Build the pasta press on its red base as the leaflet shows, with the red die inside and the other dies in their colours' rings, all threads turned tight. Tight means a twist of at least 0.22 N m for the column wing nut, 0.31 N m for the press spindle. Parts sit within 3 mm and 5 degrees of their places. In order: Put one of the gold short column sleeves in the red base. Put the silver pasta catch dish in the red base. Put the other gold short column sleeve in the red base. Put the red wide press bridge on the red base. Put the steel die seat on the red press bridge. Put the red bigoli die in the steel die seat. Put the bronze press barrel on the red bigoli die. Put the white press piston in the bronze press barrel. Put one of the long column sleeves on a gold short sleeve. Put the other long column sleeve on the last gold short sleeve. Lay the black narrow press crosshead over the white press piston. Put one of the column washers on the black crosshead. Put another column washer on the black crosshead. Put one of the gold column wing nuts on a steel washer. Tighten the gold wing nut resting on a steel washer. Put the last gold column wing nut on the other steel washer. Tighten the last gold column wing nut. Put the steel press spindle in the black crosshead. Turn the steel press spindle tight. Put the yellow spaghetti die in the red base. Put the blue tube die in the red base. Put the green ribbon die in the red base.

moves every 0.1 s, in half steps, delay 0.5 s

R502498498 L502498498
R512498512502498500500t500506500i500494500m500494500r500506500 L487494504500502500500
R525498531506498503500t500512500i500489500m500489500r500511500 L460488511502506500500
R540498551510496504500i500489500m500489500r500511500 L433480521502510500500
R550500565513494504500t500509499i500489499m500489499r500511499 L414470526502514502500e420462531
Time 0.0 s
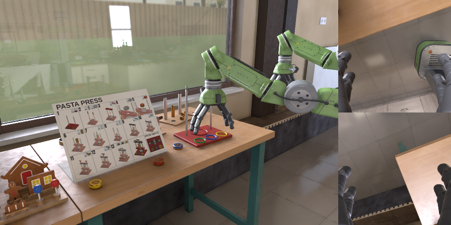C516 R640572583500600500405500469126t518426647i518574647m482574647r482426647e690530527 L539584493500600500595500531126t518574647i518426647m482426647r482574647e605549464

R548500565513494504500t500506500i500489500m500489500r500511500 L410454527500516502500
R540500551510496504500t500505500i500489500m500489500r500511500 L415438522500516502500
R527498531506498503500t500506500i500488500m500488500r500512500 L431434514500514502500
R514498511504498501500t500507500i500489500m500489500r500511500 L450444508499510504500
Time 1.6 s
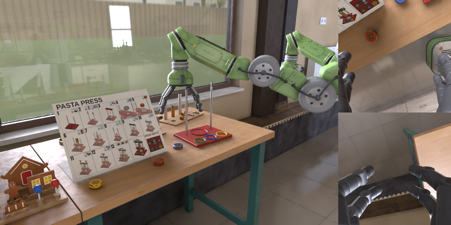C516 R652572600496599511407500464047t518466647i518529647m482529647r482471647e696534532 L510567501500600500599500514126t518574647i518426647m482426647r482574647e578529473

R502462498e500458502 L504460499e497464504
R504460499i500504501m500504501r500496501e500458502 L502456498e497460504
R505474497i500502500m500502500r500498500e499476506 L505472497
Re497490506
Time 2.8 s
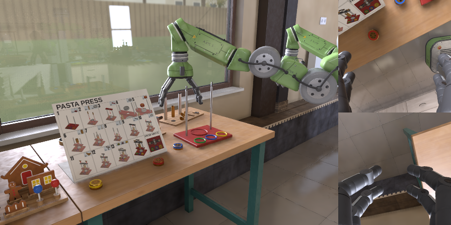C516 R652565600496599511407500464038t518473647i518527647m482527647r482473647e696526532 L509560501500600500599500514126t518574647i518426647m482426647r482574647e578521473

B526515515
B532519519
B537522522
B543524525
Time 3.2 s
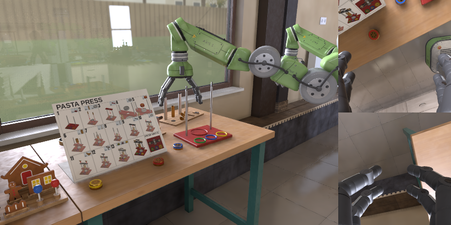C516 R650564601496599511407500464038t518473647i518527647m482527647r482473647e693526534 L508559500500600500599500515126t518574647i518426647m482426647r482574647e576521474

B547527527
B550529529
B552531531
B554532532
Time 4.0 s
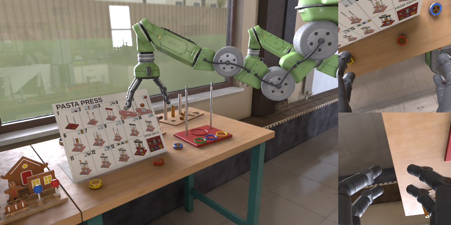C516 R600564618495599510413500452038t518473647i518527647m482527647r482473647e653526557 L473560500500600500596500528126t518574647i518426647m482426647r482574647e544521482

B549528529
B545526527
B540523524
B535520520
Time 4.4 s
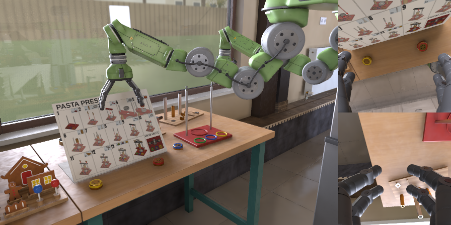C516 R564565626494599510417500444038t518473647i518527647m482527647r482473647e623526570 L449560497500600500593500537126t518574647i518426647m482426647r482574647e522521485

B530517517
B523513514
B516509510
B509505505
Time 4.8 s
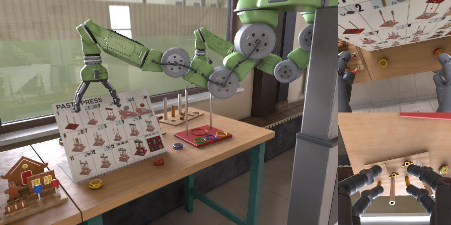C516 R534565630493599509422500437038t518473647i518527647m482527647r482473647e597526579 L429560492500600500590500544126t518574647i518426647m482426647r482574647e503521486

hold
hold
hold
hold
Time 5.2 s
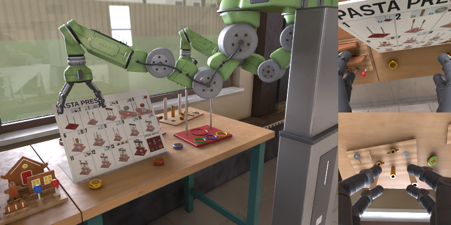C516 R518565631493599509425500434038t518473647i518527647m482527647r482473647e583526583 L418560489500600500588500548126t518574647i518426647m482426647r482574647e493521486

hold
hold
hold
hold
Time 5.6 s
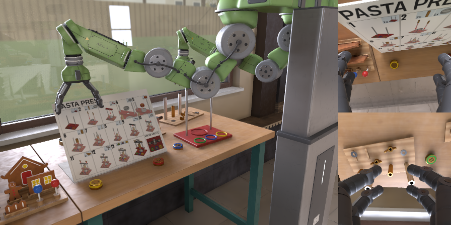C516 R518564631493599509425500434038t518473647i518527647m482527647r482473647e582526583 L419559489500600500588500548126t518574647i518426647m482426647r482574647e492521486

hold
R514506523502498502500
R524514551505496505500
R535524577509496508500
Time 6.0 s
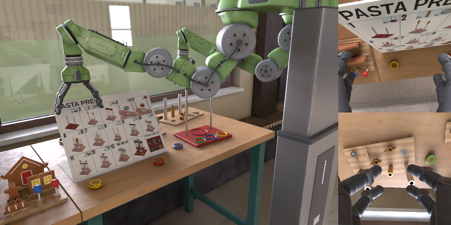C516 R517565631493599509425500434038t518473647i518527647m482527647r482473647e582526583 L418560489500600500588500548126t518574647i518426647m482426647r482574647e492521486

R541528590509496510500
R546532597510494510500
R547530595510494510500
R545534593510494510500
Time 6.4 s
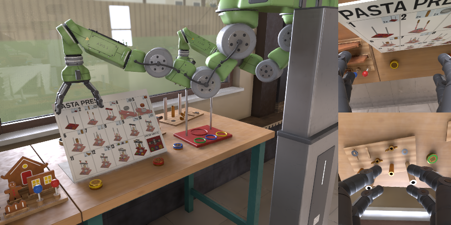C516 R519566636491599510426500433038t518473647i518527647m482527647r482473647e583528585 L418560489500600500588500548126t518574647i518426647m482426647r482574647e492521486

R541538592510494510500
R534546583510496510500
R525552569509496510500
R510562546509496510500
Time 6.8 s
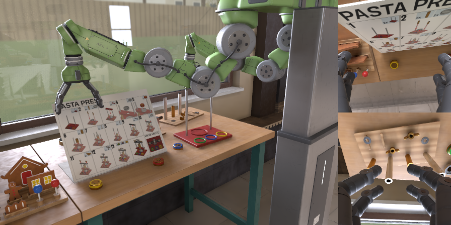C516 R527572655485598516428500430038t518473647i518527647m482527647r482473647e588534592 L418560489500600500588500548126t518574647i518426647m482426647r482574647e492521487

R498568526509496510500
R492566509507496507500
R495554503505498505500
R498532500
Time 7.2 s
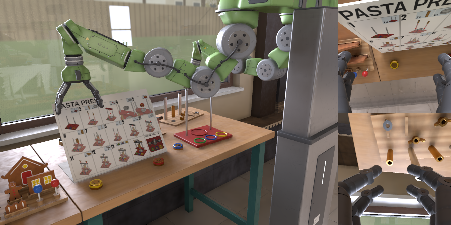C516 R533581673478595521431500428038t518473647i518527647m482527647r482473647e593539599 L418560489500600500588500548126t518574647i518426647m482426647r482574647e492521486

hold
R502500498502500502500
hold
hold
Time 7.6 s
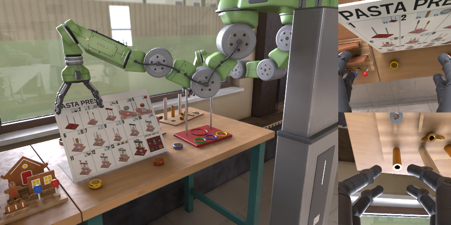C516 R532594677473593524433500426038t518473647i518527647m482527647r482473647e595545599 L418560489500600500588500548126t518574647i518426647m482426647r482574647e492521486

hold
hold
R504498499
hold
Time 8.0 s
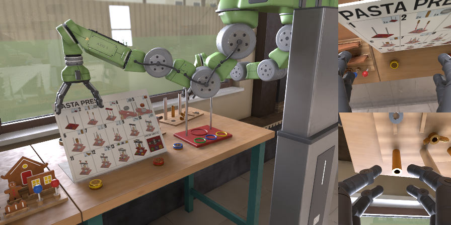C516 R532596677472593525433500426038t518473647i518527647m482527647r482473647e595547599 L418560489500600500588500548126t518574647i518426647m482426647r482574647e492521486

hold
R504498499
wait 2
R501518494
R499538492500500498500
R499552492e496510497
R499548496e498508500
R503544496e500508500
R502534498
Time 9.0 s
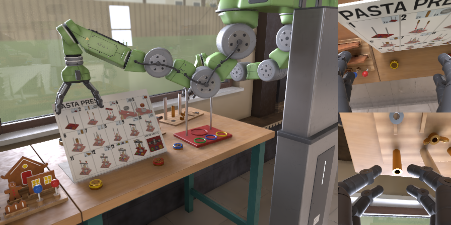C516 R532597677472593525433500426038t518473647i518527647m482527647r482473647e595547599 L418560489500600500588500548126t518574647i518426647m482426647r482574647e492521486

R504516499
R504504499
hold
hold
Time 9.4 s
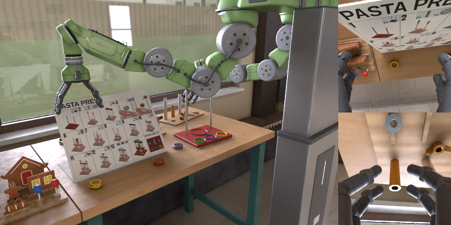C516 R531607675473593525433500426038t518473647i518527647m482527647r482473647e595550598 L418560489500600500588500548126t518574647i518426647m482426647r482574647e492521486

Rm500491500r500509500
Rm500484496r500516496
Rm500482495r500518495
Rm500483494r500517494
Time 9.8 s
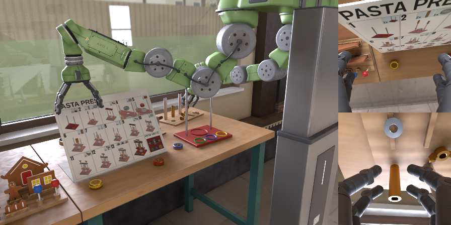C516 R531610675473593525433500426038t518473647i518527647m482527647r482473647e595551597 L418560489500600500588500548126t518574647i518426647m482426647r482574647e492521486

Rm500483493r500517493
hold
Rm500484493r500516493
hold
hold
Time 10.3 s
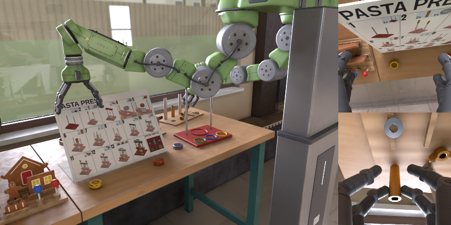C516 R531610675473593525433500426038t518473647i518527647m482516645r482484645e595551597 L418560489500600500588500548126t518574647i518426647m482426647r482574647e492521486

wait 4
R502478498
R502460498
R504448499
R507452493
R519456481500504502500
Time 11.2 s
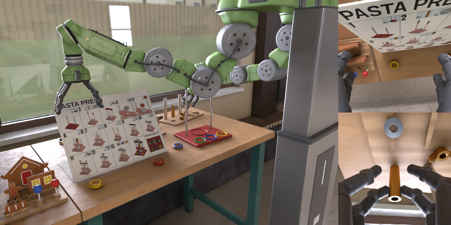C516 R531610675473593525433500426038t518473647i518527647m482515644r482485645e595551597 L418560489500600500588500548126t518574647i518426647m482426647r482574647e492521486

R530464465500506502500
R533470449500508500500
R521472435500508500500
R499472421500510500500
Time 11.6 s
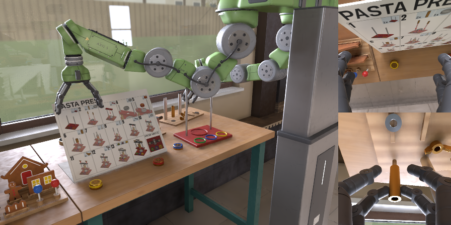C516 R532601675473593526433501426038t518473647i518527647m482515644r482485645e595549597 L418560489500600500588500548126t518574647i518426647m482426647r482574647e492521486

R474468412500512500500
R456466413498512500500
R448468422498510500500
R454474439498508500500
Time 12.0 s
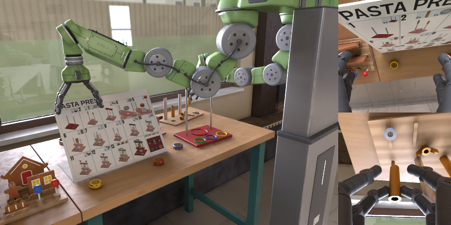C516 R537594666473592527429500429038t518473647i518527647m482515644r482485645e600554589 L418560489500600500588500548126t518574647i518426647m482426647r482574647e492521486

R465482455
R484490477498502500500
R497494491
hold
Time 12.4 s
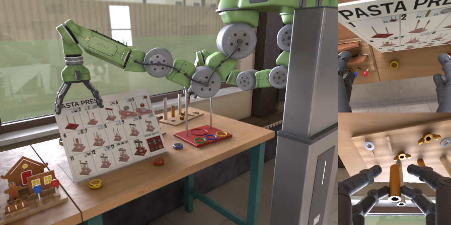C516 R529588649476592529424500435038t518473647i518527647m482515644r482485645e598555580 L418560489500600500588500548126t518574647i518426647m482426647r482574647e492521486

hold
hold
hold
R502500498
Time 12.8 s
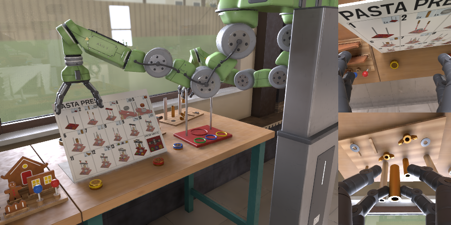C516 R524586643477593529422500437038t518473647i518527647m482515644r482485645e595553578 L418560489500600500588500548126t518574647i518426647m482426647r482574647e492521487

hold
hold
hold
R502494500e498490500 L504494501
R502484500e498480500 L504484501
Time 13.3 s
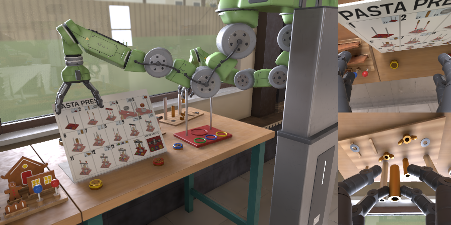C516 R524586643477593529422500437038t518473647i518527647m482515644r482485645e595553578 L418560489500600500588500548126t518574647i518426647m482426647r482574647e492521486

R504468499e498468502 L504468499e496472501
R504454499e498454500 L504454499e496458501
R504442499e498444502 L504442499e496446501
R504434499e495442503 L504434499e496438501
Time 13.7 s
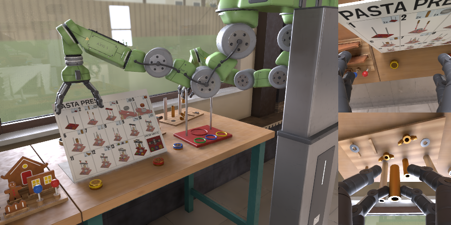C516 R524586643477593529422500437038t518473647i518527647m482515644r482485645e595553578 L418560489500600500588500548126t518574647i518426647m482426647r482574647e492521487

R504440499e495446503 L504440499e496444501
R502446500e496448501 L504446501e496450501
R502452500e498450502 L504452501e498454502
R502452500e498452502 L504452501e498452502
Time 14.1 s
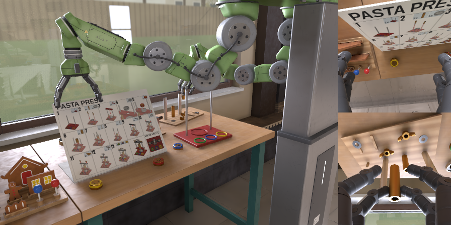C516 R524577643477593529422500437038t518473647i518527647m482515644r482485645e595544578 L418551489500600500588500548126t518574647i518426647m482426647r482574647e492513487

R504450499e498452502 L504452499e498452502
R504458499e498456500 L504458499e498460502
R504470499e500464500 L504470499e496472501
hold
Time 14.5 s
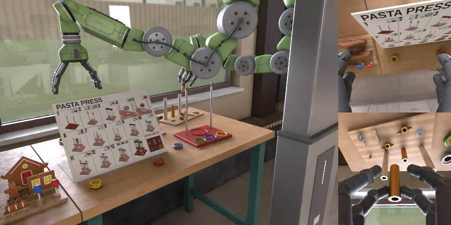C516 R524566643477593529422500437038t518473647i518527647m482515644r482485645e595534578 L418540489500600500588500548126t518574647i518426647m482426647r482574647e491502487

hold
R502498500
hold
hold
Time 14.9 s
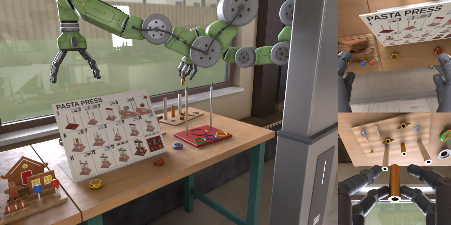C516 R524558643477593529422500437038t518473647i518527647m482515644r482485645e595525578 L418532489500600500588500548126t518574647i518426647m482426647r482574647e492493486

B499499500
B491494500
B478487500
B468481499
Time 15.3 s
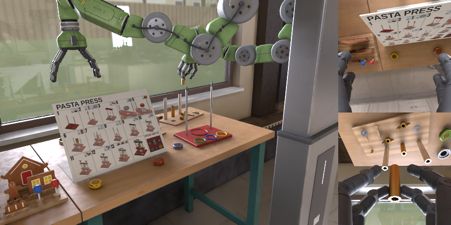C516 R524558643477593529422500437038t518473647i518527647m482515644r482485645e595525578 L418532489500600500588500548126t518574647i518426647m482426647r482574647e492493487

L519486493 B468481499
B478487500
hold
hold
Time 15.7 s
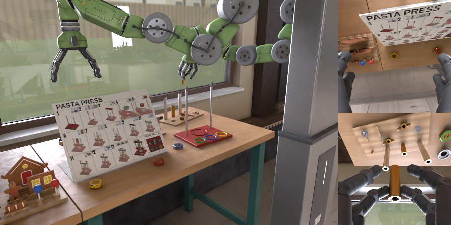C516 R526559642477593528422500437038t518473647i518527647m482515644r482485645e599525576 L420533488501600500588499548126t518574647i518426647m482426647r482574647e496493485

hold
hold
hold
hold
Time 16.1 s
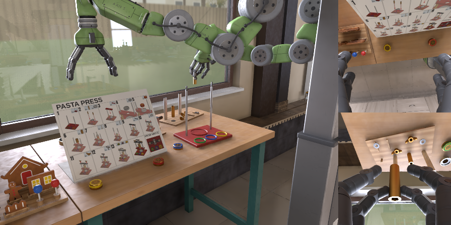C516 R542556636475592529422499437038t518473647i518527647m482515644r482485645e610525572 L436529482499600501588501548126t518574647i518426647m482426647r482574647e506493481

R524486492502500502500
hold
hold
hold
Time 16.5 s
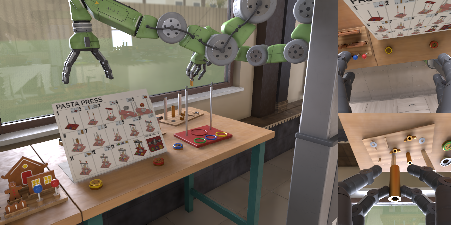C516 R535559639478593528422501437038t518473647i518527647m482515644r482485645e609525573 L429533485501600500588499548126t518574647i518426647m482426647r482574647e505493481

R486498473500504500500 L493504503
R486486439500508500500
R485474400500514500500
R482466377500516500500
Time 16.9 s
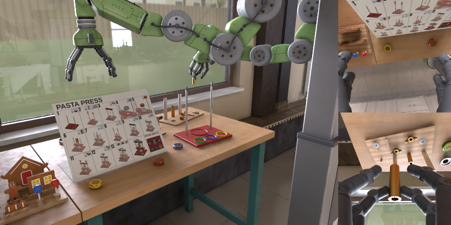C516 R539557637477593529422500437038t518473647i518527647m482515644r482485645e609525573 L433531483500600500588500548126t518574647i518426647m482426647r482574647e506493481

R477464364500518500500
R471462363500518500500
R468462367500518500500
R468462367498520500500
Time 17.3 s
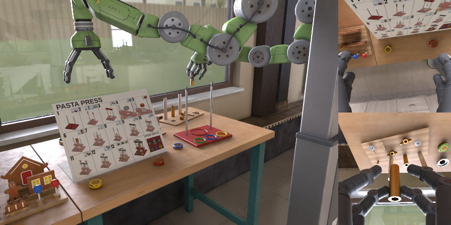C516 R535556627479593530419500441038t518473647i518527647m482515644r482485645e609525567 L431532484500600500588500548126t518574647i518426647m482426647r482574647e506493481

R468460367498520500500
R472460367500518500500
R478466381500516500500
R483476400498514500500
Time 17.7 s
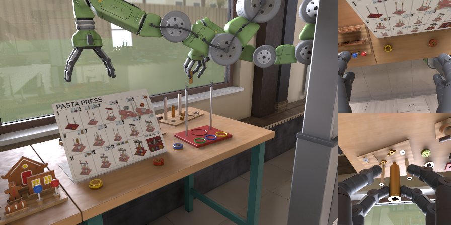C516 R529548599482593533412501452038t518473647i518527647m482515644r482485645e606524555 L432532483500600500588500548126t518574647i518426647m482426647r482574647e506493481

R488490429498510502500e478478472
R492504454500506502500e487490482
R497508479500504500500
hold
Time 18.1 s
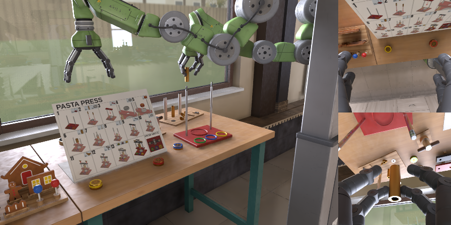C516 R523541573487593536407501464038t518473647i518527647m482515644r482485645e600517545 L432532484500600500588500548126t518574647i518426647m482426647r482574647e506493481

hold
hold
hold
hold
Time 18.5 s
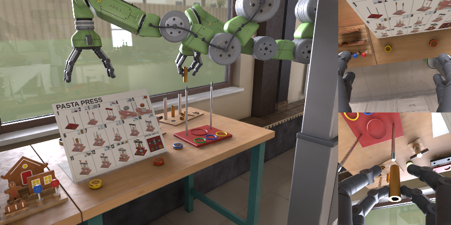C516 R520541562489593536405501469038t518473647i518527647m482515644r482485645e598515540 L432532483500600500588500548126t518574647i518426647m482426647r482574647e506493481

R504496499
hold
R504498499
hold
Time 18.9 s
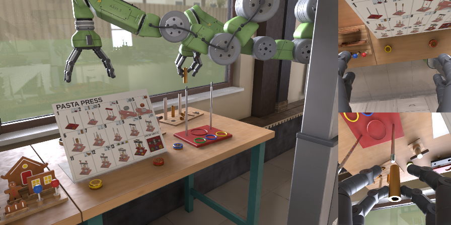C516 R520541563489593536405501470038t518473647i518527647m482515644r482485645e598515540 L432532484500600500588500548126t518574647i518426647m482426647r482574647e506493481

hold
hold
R509502497
R511508498
R511514498
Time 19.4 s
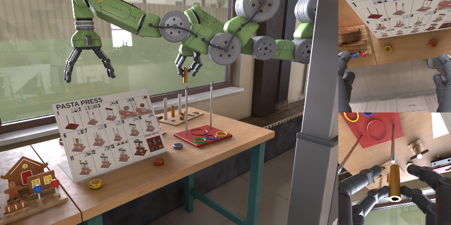C516 R520541562489593536405501470038t518473647i518527647m482515644r482485645e598515540 L432532483500600500588500548126t518574647i518426647m482426647r482574647e506493481

R509514497
R507514497
R504514499
R504510499
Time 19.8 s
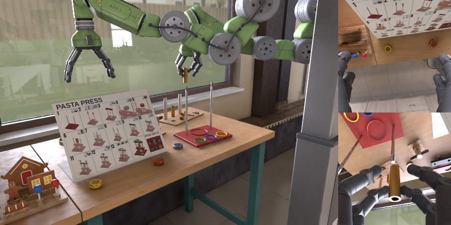C516 R521542562489593536405501470038t518473647i518527647m482515644r482485645e599516540 L432532483500600500588500548126t518574647i518426647m482426647r482574647e506493481

hold
hold
hold
R504524501
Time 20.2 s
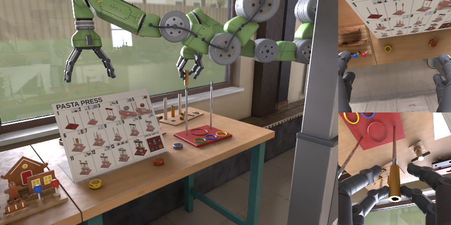C516 R522545562489593536405501470038t518473647i518527647m482515644r482485645e600518540 L432532483500600500588500548126t518574647i518426647m482426647r482574647e506493481

R504552501
R504576501
R504582501
R504586499
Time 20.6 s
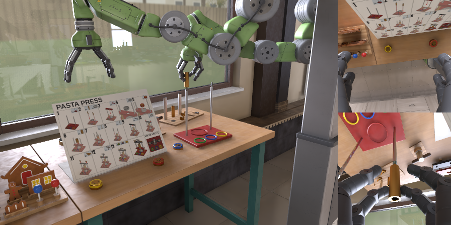C516 R522546562489593536405501470038t518473647i518527647m482515644r482485645e600518540 L432532483500600500588500548126t518574647i518426647m482426647r482574647e506493481

R504584499
R504584499
R504584499
R504586499
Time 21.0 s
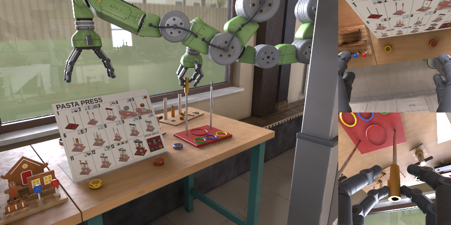C516 R522558562489593536405501470038t518473647i518527647m482515644r482485645e602527540 L432532483500600500588500548126t518574647i518426647m482426647r482574647e506493481

R504586501
R504586501
R504582501
R506578499
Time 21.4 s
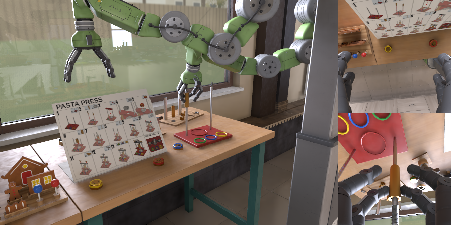C516 R522576562490593536405501470038t518473647i518527647m482515644r482485645e604536540 L432532483500600500588500548126t518574647i518426647m482426647r482574647e506493481

R506570499
R504552499
R504534501
R504514501
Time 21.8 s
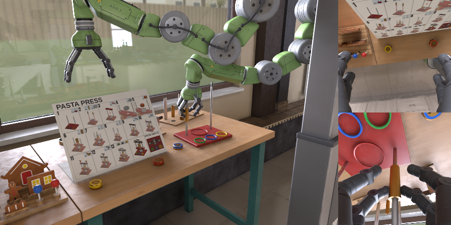C516 R522594562490593536405501470038t518473647i518527647m482515644r482485644e606542540 L432532483500600500588500548126t518574647i518426647m482426647r482574647e506493481

hold
R504498499
hold
Rm500488495r500512495 Lt500497500i500503500m500503500r500497500
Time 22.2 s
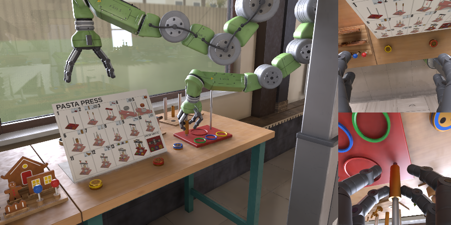C516 R522607562489593536405501470038t518473647i518527647m482515644r482485644e606545540 L432532483500600500588500548126t518574647i518426647m482426647r482574647e506493481

Rm500496499r500504499 Lt500492500i500509500m500509500r500491500
Rt500499500m500501500r500499500 Lt500488500i500512500m500512500r500488500
Rt500498500i500502500m500501500 Lt500489500i500511500m500511500r500489500
Rt500497500i500503500m500501500r500498500 Lt500492500i500511500m500511500r500489500
Rt500499500i500501500 Lt500494500i500509500m500509500r500491500
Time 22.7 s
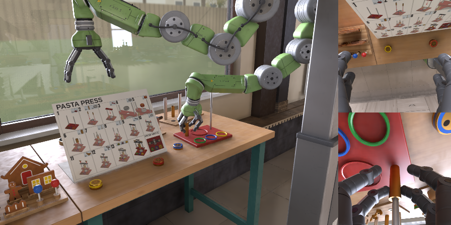C516 R522608562489593536405501470038t518473647i518527647m482515644r482485644e606545540 L432532483500600500588500548126t518573647i518427647m482427647r482573647e506493481

Rt500501500i500499500 Lt500495500i500504500m500504500r500496500
Lt500495500i500503500m500503500r500497500
Lt500497501i500513500m500513500r500487500
Lt500503500i500501500m500501500r500499500
